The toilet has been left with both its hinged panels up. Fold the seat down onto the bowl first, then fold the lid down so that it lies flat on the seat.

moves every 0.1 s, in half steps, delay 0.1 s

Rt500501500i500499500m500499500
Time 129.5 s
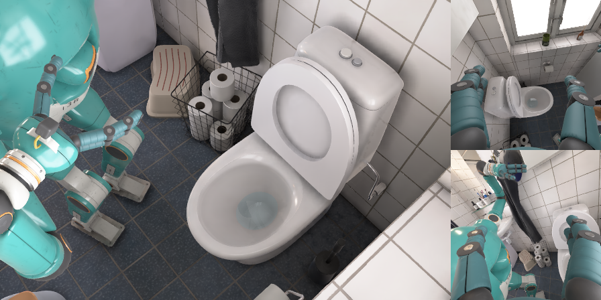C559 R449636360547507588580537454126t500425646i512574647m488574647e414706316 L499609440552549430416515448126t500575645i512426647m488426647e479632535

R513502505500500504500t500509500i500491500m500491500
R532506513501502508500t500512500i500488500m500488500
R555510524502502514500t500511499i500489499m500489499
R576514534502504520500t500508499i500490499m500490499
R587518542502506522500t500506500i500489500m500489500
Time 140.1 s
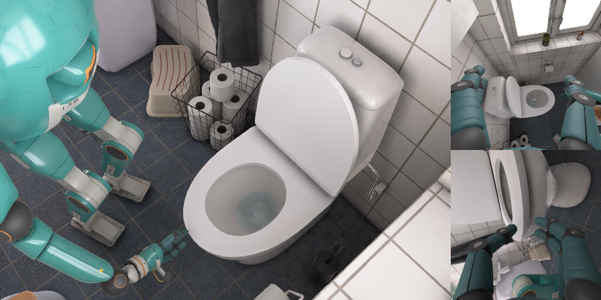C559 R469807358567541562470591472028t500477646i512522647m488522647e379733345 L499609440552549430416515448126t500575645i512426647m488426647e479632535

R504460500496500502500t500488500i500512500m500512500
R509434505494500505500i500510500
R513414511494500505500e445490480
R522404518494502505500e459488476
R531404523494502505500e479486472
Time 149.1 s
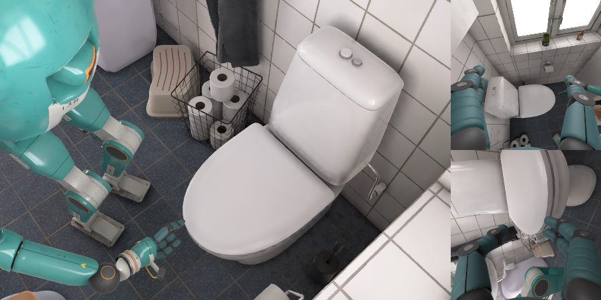C559 R468783356566542562470591471059t500461646i512538647m488538647e362728334 L499609440552549430416515448126t500575645i512426647m488426647e479632535

R506448503
R504462502500500500500
R502480500
R500494500
hold
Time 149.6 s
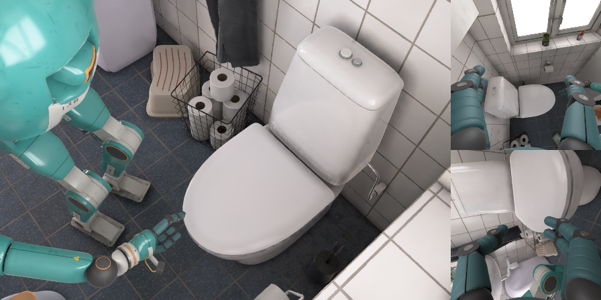C559 R468775356566542562469591471059t500461646i512538647m488538647e360726330 L499609440552549430416515448126t500575645i512426647m488426647e479632535

hold
hold
hold
hold
hold
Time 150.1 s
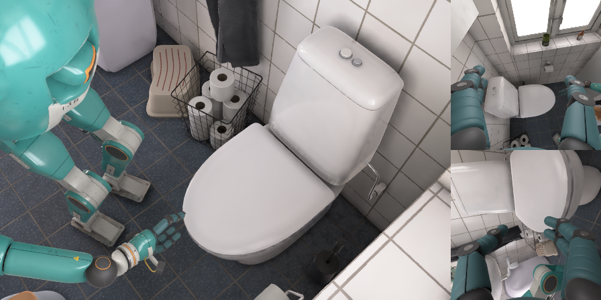C559 R468775356566542562470591471059t500461646i512538647m488538647e360726330 L499609440552549430416515448126t500575645i512426647m488426647e479632535

hold
hold
hold
hold
hold
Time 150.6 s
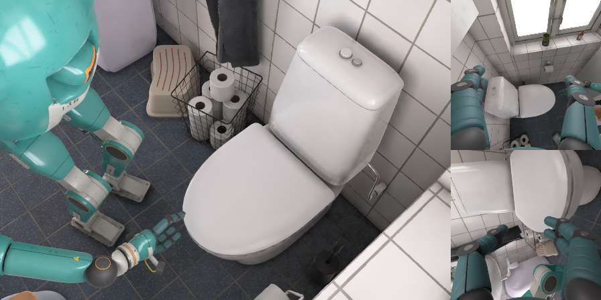C559 R468775356566542562470591471059t500461646i512538647m488538647e360726330 L499609440552549430416515448126t500575645i512426647m488426647e479632535

done
